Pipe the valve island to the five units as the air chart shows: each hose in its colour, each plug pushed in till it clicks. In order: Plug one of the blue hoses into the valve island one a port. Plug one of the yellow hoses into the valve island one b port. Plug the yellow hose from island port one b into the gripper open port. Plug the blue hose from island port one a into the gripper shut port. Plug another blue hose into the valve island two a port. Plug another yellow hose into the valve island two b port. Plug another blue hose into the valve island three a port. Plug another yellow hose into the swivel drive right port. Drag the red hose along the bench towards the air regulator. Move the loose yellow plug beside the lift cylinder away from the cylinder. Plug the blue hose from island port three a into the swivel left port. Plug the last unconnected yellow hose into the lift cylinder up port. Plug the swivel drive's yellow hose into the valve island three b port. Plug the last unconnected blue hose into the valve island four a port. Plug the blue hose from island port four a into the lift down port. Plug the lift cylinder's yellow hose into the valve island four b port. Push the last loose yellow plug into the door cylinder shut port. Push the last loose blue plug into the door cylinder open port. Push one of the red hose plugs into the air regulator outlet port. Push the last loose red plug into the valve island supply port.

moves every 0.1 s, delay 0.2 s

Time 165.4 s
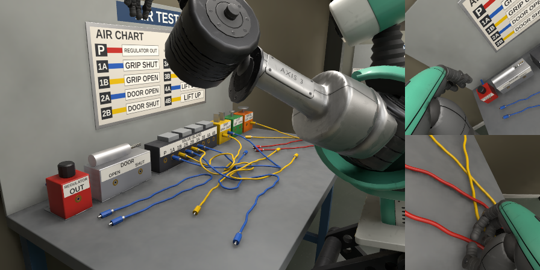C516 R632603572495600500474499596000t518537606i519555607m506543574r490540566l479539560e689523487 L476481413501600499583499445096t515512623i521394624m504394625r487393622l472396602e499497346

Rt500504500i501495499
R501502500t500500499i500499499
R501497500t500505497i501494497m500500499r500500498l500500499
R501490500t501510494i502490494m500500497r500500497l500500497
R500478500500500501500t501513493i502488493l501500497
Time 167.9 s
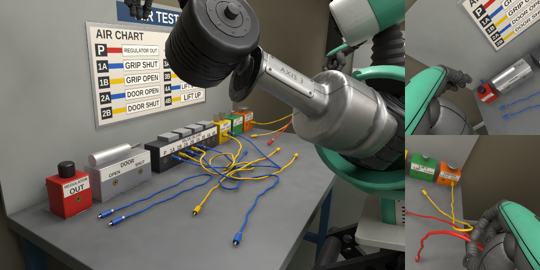C516 R633521570490599494449500586000t518538607i519553609m507545563r490543555l478542551e686516490 L476481413501600499583499445096t515512623i521394624m504394625r487393622l472396602e499497346

R499455494500491500500
R499456492500490500500
R498457490500488500500
R498458488500488500500
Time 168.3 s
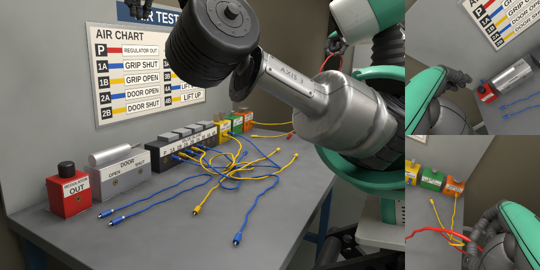C516 R632502568491599493439500579000t518538607i519553609m507545563r490543555l478542551e678512499 L476481413501600499583499445096t515512623i521394624m504394625r487393622l472396602e499497346

R497459487500488500500
R497466489501490501500
R497475492501493501500
R499487496
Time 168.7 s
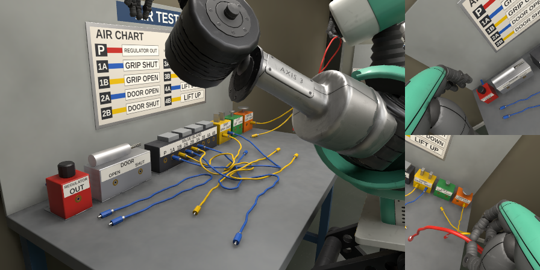C516 R631485564493599491426501568000t518538607i519553609m507545563r490543555l478542551e671499501 L476481413501600499583499445096t515512623i521394624m504394625r487393622l472396602e499497346

R500495499500499500500
hold
hold
hold
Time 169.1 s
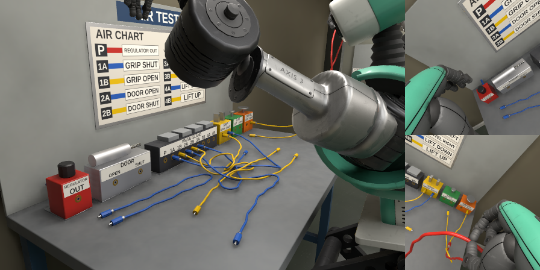C516 R630479562493599491422500563000t518538607i519553609m507545563r490543555l478542551e668493499 L476481413501600499583499445096t515512623i521394624m504394625r487393622l472396602e499497346

hold
hold
hold
hold
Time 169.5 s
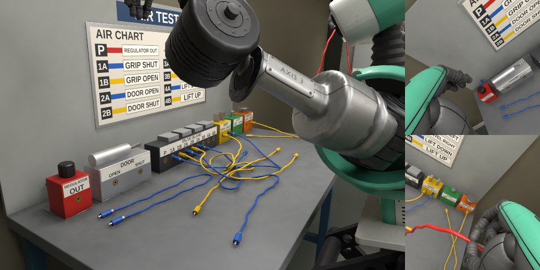C516 R630479562493599491422500563000t518538607i519553609m507545563r490543555l478542551e668493499 L476481413501600499583499445096t515512623i521394624m504394625r487393622l472396602e499497346

hold
hold
hold
hold
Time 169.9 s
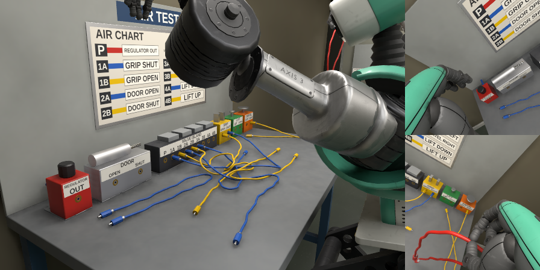C516 R630479562493599491422500563000t518538607i519553609m507545563r490543555l478542551e668493499 L476481413501600499583499445096t515512623i521394624m504394625r487393622l472396602e499497346

hold
hold
hold
hold
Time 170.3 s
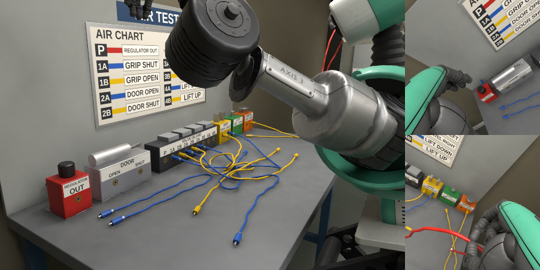C516 R630479562493599491422500563000t518538607i519553609m507545563r490543555l478542551e668493499 L476481413501600499583499445096t515512623i521394624m504394625r487393622l472396602e499497346

hold
hold
hold
hold
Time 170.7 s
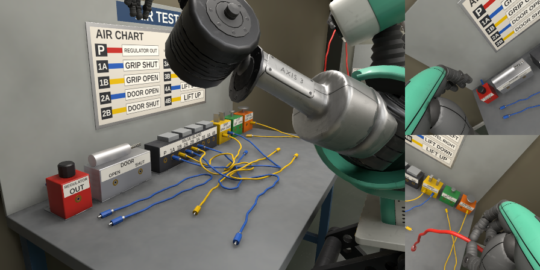C516 R630479562493599491422500563000t518538607i519553609m507545563r490543555l478542551e668493499 L476481413501600499583499445096t515512623i521394624m504394625r487393622l472396602e499497346

hold
hold
hold
hold
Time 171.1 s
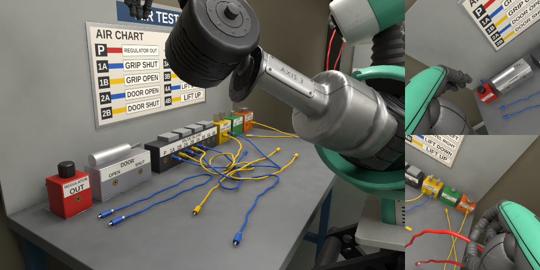C516 R630479562493599491422500563000t518538607i519553609m507545563r490543555l478542551e668493499 L476481413501600499583499445096t515512623i521394624m504394625r487393622l472396602e499497346

hold
hold
hold
hold
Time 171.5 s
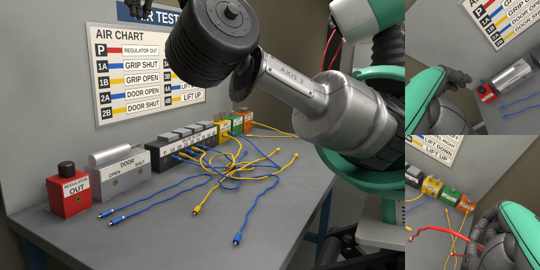C516 R630479562493599491422500563000t518538607i519553609m507545563r490543555l478542551e668493499 L476481413501600499583499445096t515512623i521394624m504394625r487393622l472396602e499497346

hold
hold
hold
hold
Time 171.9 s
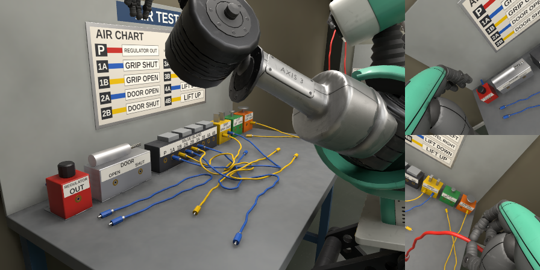C516 R630479562493599491422500563000t518538607i519553609m507545563r490543555l478542551e668493499 L476481413501600499583499445096t515512623i521394624m504394625r487393622l472396602e499497346

hold
hold
hold
hold
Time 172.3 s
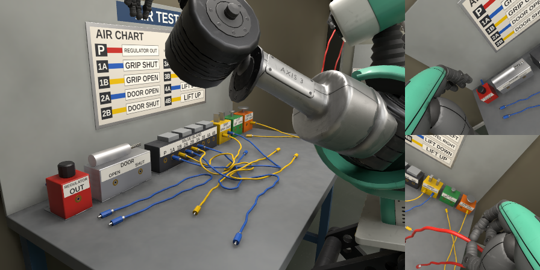C516 R630479562493599491422500563000t518538607i519553609m507545563r490543555l478542551e668493499 L476481413501600499583499445096t515512623i521394624m504394625r487393622l472396602e499497346

hold
hold
hold
hold
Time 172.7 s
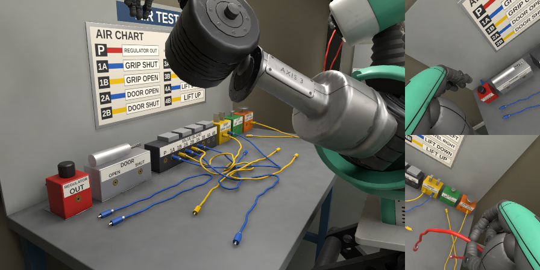C516 R630479562493599491422500563000t518538607i519553609m507545563r490543555l478542551e668493499 L476481413501600499583499445096t515512623i521394624m504394625r487393622l472396602e499497346

hold
hold
hold
hold
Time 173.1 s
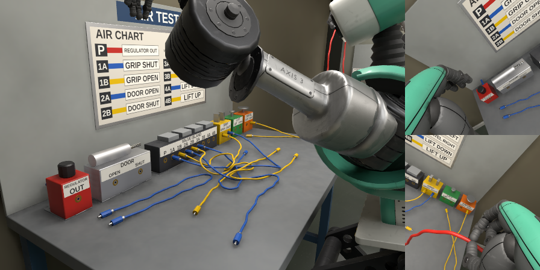C516 R630479562493599491422500563000t518538607i519553609m507545563r490543555l478542551e668493499 L476481413501600499583499445096t515512623i521394624m504394625r487393622l472396602e499497346

hold
hold
hold
hold
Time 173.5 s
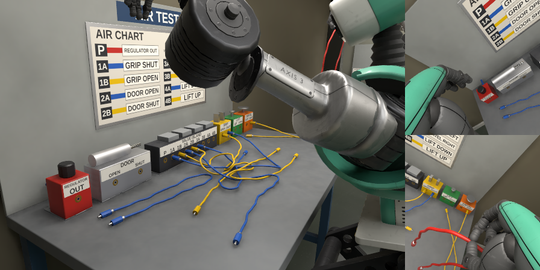C516 R630479562493599491422500563000t518538607i519553609m507545563r490543555l478542551e668493499 L476481413501600499583499445096t515512623i521394624m504394625r487393622l472396602e499497346

hold
hold
hold
hold
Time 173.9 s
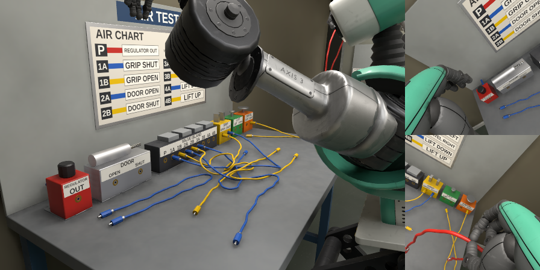C516 R630479562493599491422500563000t518538607i519553609m507545563r490543555l478542551e668493499 L476481413501600499583499445096t515512623i521394624m504394625r487393622l472396602e499497346

hold
hold
hold
hold
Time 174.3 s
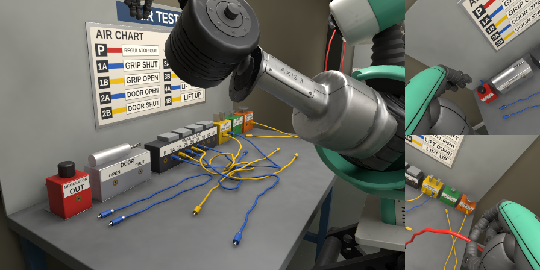C516 R630479562493599491422500563000t518538607i519553609m507545563r490543555l478542551e668493499 L476481413501600499583499445096t515512623i521394624m504394625r487393622l472396602e499497346

hold
hold
hold
hold
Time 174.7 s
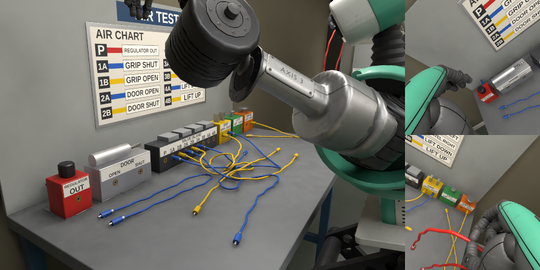C516 R630479562493599491422500563000t518538607i519553609m507545563r490543555l478542551e668493499 L476481413501600499583499445096t515512623i521394624m504394625r487393622l472396602e499497346

hold
hold
hold
hold
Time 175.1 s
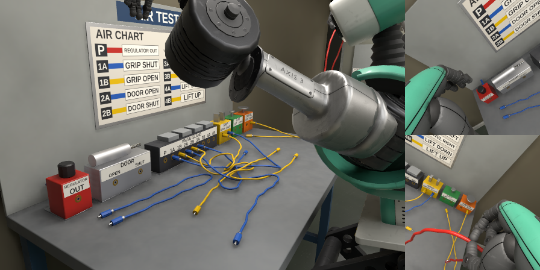C516 R630479562493599491422500563000t518538607i519553609m507545563r490543555l478542551e668493499 L476481413501600499583499445096t515512623i521394624m504394625r487393622l472396602e499497346

hold
hold
hold
hold
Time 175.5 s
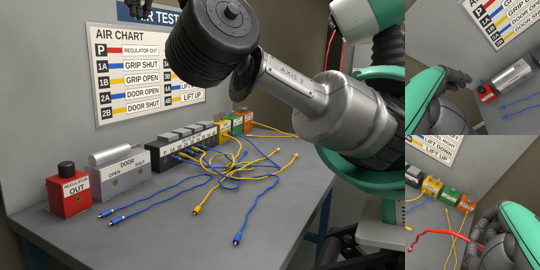C516 R630479562493599491422500563000t518538607i519553609m507545563r490543555l478542551e668493499 L476481413501600499583499445096t515512623i521394624m504394625r487393622l472396602e499497346

hold
hold
hold
hold
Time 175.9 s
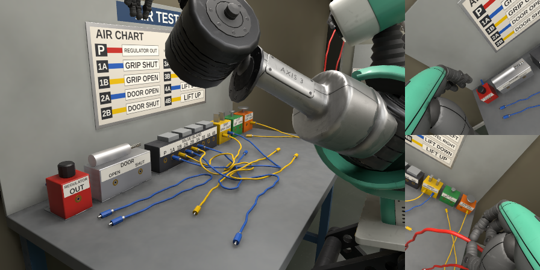C516 R630479562493599491422500563000t518538607i519553609m507545563r490543555l478542551e668493499 L476481413501600499583499445096t515512623i521394624m504394625r487393622l472396602e499497346

hold
hold
hold
hold
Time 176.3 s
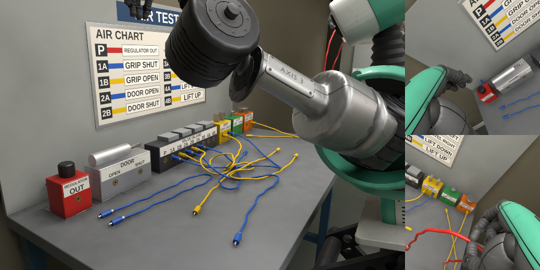C516 R630479562493599491422500563000t518538607i519553609m507545563r490543555l478542551e668493499 L476481413501600499583499445096t515512623i521394624m504394625r487393622l472396602e499497346

hold
hold
hold
hold
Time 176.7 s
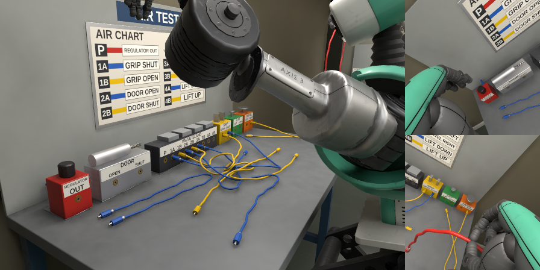C516 R630479562493599491422500563000t518538607i519553609m507545563r490543555l478542551e668493499 L476481413501600499583499445096t515512623i521394624m504394625r487393622l472396602e499497346

hold
hold
hold
hold
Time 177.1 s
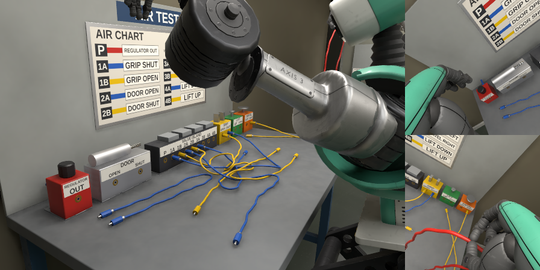C516 R630479562493599491422500563000t518538607i519553609m507545563r490543555l478542551e668493499 L476481413501600499583499445096t515512623i521394624m504394625r487393622l472396602e499497346

hold
hold
hold
hold
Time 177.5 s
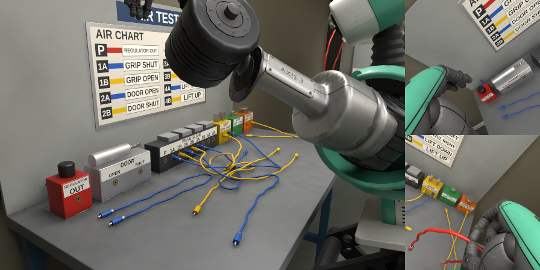C516 R630479562493599491422500563000t518538607i519553609m507545563r490543555l478542551e668493499 L476481413501600499583499445096t515512623i521394624m504394625r487393622l472396602e499497346

hold
hold
hold
hold
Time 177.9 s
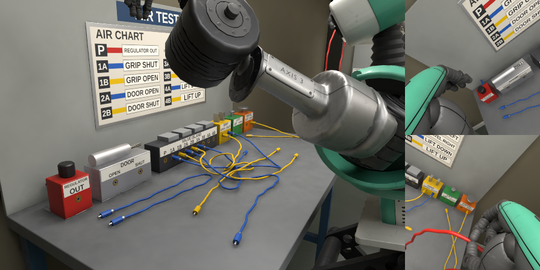C516 R630479562493599491422500563000t518538607i519553609m507545563r490543555l478542551e668493499 L476481413501600499583499445096t515512623i521394624m504394625r487393622l472396602e499497346

hold
hold
hold
hold
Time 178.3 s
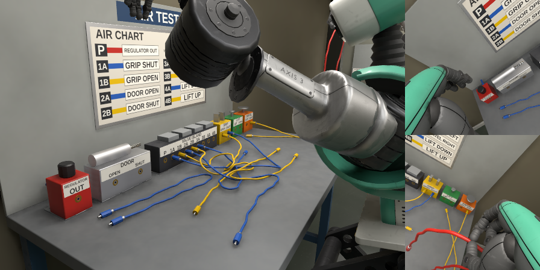C516 R630479562493599491422500563000t518538607i519553609m507545563r490543555l478542551e668493499 L476481413501600499583499445096t515512623i521394624m504394625r487393622l472396602e499497346

hold
hold
hold
hold
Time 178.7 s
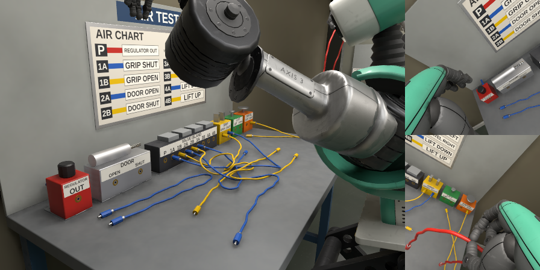C516 R630479562493599491422500563000t518538607i519553609m507545563r490543555l478542551e668493499 L476481413501600499583499445096t515512623i521394624m504394625r487393622l472396602e499497346

hold
hold
hold
hold
